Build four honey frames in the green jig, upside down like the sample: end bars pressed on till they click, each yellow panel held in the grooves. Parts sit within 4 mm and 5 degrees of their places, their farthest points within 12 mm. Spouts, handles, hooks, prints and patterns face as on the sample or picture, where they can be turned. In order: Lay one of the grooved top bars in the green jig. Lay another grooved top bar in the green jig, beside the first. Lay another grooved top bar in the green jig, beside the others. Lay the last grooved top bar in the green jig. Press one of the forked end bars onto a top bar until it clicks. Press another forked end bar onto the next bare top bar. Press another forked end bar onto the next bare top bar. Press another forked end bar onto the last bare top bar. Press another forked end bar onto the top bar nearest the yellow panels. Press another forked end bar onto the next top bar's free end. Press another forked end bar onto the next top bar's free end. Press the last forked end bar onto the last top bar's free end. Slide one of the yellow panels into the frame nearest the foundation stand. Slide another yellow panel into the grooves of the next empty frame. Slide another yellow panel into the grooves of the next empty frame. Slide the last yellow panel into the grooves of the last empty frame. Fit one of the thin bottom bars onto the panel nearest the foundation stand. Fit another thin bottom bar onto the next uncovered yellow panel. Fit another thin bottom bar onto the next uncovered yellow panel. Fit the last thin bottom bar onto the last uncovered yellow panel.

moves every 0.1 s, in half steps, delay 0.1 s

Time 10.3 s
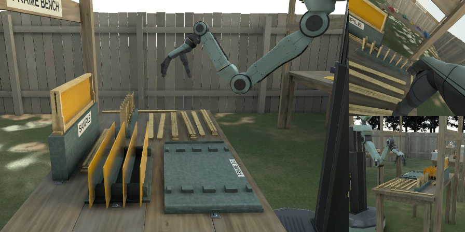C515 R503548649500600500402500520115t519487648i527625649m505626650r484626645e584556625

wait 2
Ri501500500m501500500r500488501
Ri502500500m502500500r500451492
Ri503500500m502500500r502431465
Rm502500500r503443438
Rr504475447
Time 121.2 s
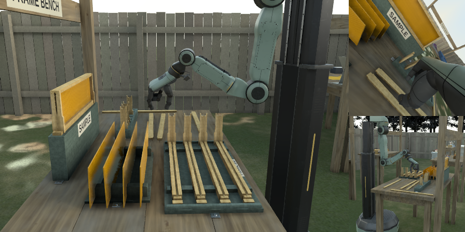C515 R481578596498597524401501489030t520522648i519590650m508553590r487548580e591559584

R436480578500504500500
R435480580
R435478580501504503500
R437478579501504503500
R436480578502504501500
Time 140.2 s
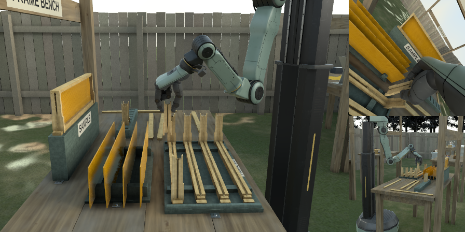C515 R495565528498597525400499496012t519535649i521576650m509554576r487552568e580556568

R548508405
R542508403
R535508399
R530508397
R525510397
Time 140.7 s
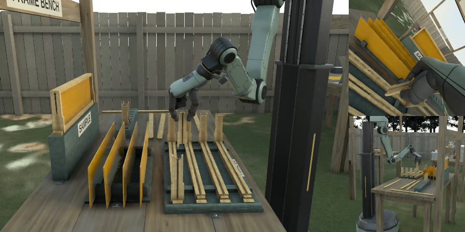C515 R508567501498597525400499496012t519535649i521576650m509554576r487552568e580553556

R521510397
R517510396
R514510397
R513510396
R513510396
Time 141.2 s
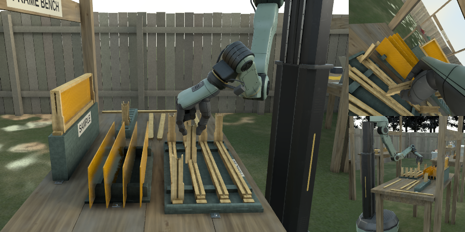C515 R513570472498597526400499496012t519535649i521576650m509554576r487552568e577545537

R514508398
R513508400
R512508407
R509508418
R505506441
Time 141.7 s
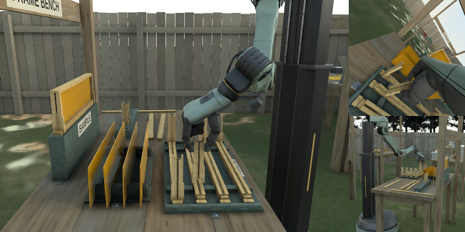C515 R517573444498597526400499496012t519535649i521576650m509554576r487552568e575530516

R503502464
R500502485
R500500496
hold
hold
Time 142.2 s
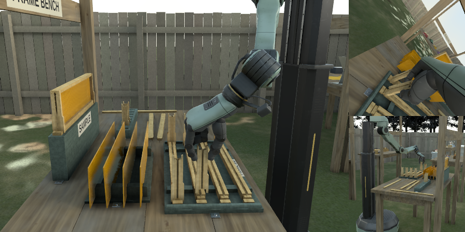C515 R518574435498597525400499496012t519535649i521576650m509554576r487552568e575522508

hold
hold
hold
R497504501500502500500
R498510499500504500500
R498514499
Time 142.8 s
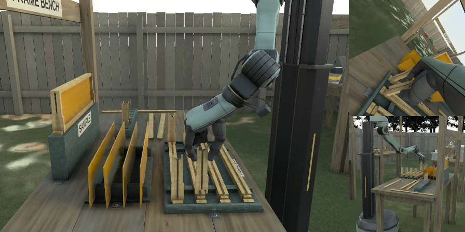C515 R518575435499597525400499497012t519535649i521576650m509554576r487552568e575522508

R500518500500502500500
R499518502
R500514500
hold
R500502500
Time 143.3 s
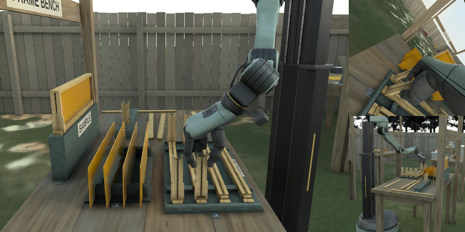C515 R518579435499597525400499498012t519535649i521576650m509554576r487552568e574521508

hold
hold
R499506502t504524492i504477492r500499500
R500512500t506538485i507464484m500499501r500499501
R500516500t507548477i509455475
R502520501i509454475
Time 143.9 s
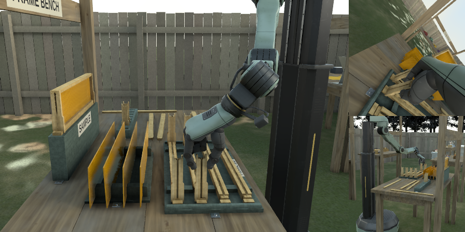C515 R518580435499597525400499498011t520535648i521576650m509554576r487551568e574521508

R501524503i510454475m500501499r500501499
R501528503t509546478
R501528503t508545478
hold
hold
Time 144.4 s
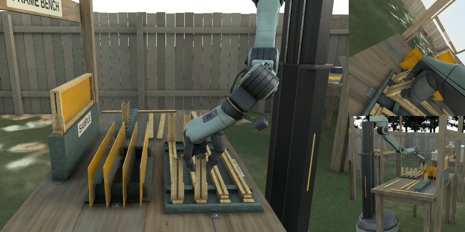C515 R518582435498597524400499499010t518537648i521577650m509555575r487552567e574521507

R499512502t503525492i504474491
R499504502t501500500i500499500
R499502502t500499500i500501500
hold
Rt500501500i500501500
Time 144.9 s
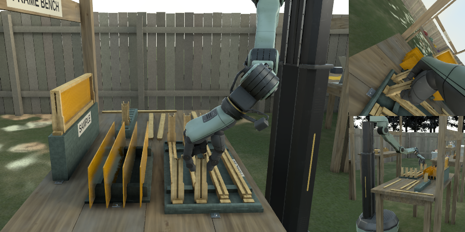C515 R518582435499597525400499498013t518534648i520578650m509554575r487552567e574521508

Rt500500499
Rt500499499i500501499
R500492500t500495499i499505499m500500502r500499502
R500480500t501491500i499508500m500499507r500497507
R500458500t501490501i499510501m499499507r500497508
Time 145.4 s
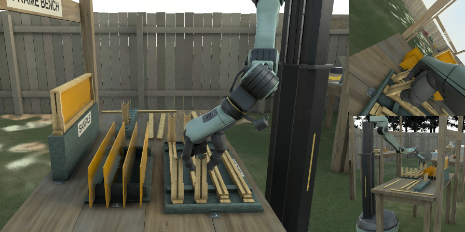C515 R518581435499597525400499498017t518532648i520581649m509554576r487552568e574521508

R499438502i500507500m499500507r500498508
R496442509t501496501i500504500m500500507r500499505
R491458520t501499500i500501500m500498505r500500503
R481480542m500499504r500500502
R468494565i500499500
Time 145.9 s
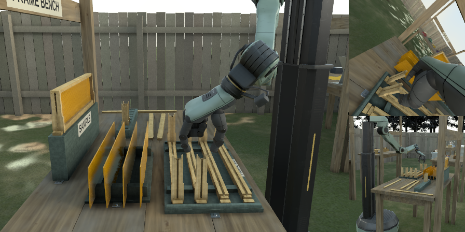C515 R517568437499597524400499498031t519522649i520591650m508553588r487548578e574523509

R460502583
R456502592
R454502596
R455502594
R455504594
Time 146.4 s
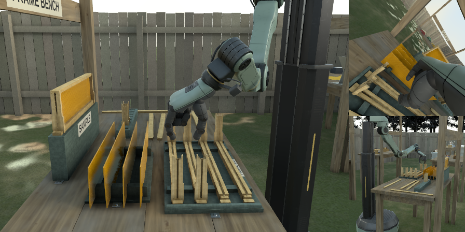C515 R506567459499597524400499498030t519522648i520591650m508552589r487548580e571537525

R455504594
R455502594
R455502594500498500500
R455502594
R455502594502500501500
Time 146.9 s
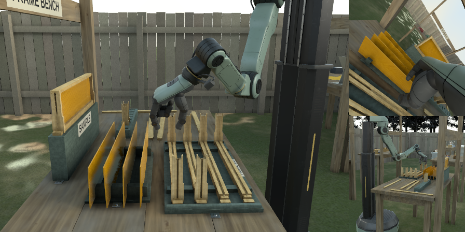C515 R492568488499597523400500497030t519522648i520591650m508552589r487548580e569547545

R455502594
R455502594
R455502594
R455502594
R457502595
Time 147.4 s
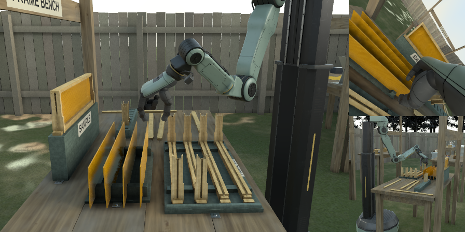C515 R481569512499597524400500497030t519522648i520591650m508552589r487548580e568551556

R455500594
R455502594
R455502594
R455502594
R455502594500498500500
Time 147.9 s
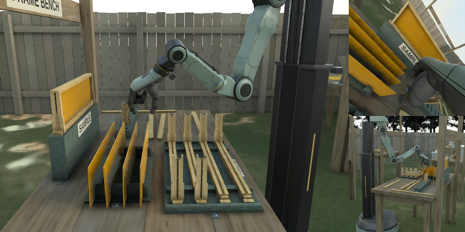C515 R469569539499597524400500497030t519522648i520591650m508552589r487548580e566552566

R457502595
R455500594
R455500594
R455502594
R455502594
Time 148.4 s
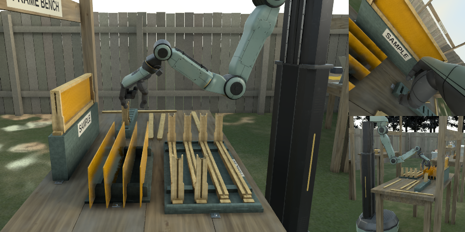C515 R455570568499597524400500496030t519522648i520591650m508552589r487548580e560551576

R456502592
R459500585
R465502576
R475500555
R485500533
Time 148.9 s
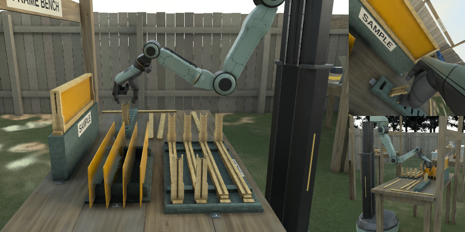C515 R444570590500597524400500496030t519522648i520591650m508552589r487548580e553549583

R492498516
hold
hold
R501510498i500499500
R499518497t500504500i500495500
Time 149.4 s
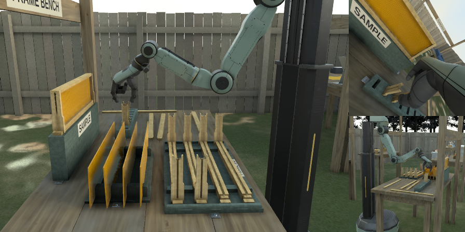C515 R442570595499597524400500496030t519522648i520591650m508552589r487548580e552548584

R499528497502500501500
R499536497t500504500i500495500
R499536497t500503500i500495500
R501532498t500503500i500494500
R500526500t500503500i501494500
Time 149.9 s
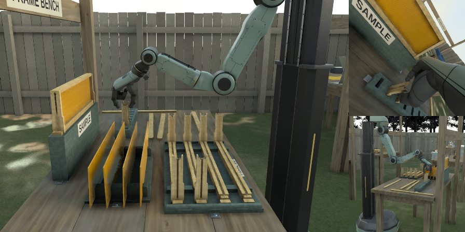C515 R442579594499597525400500496022t520527648i520584650m508552589r487548580e555549584

R500516500t500503500i501494500
R500506500t500503500i501494500
Rt500504500i500494500
Ri500494500
Rt500502500i500496499
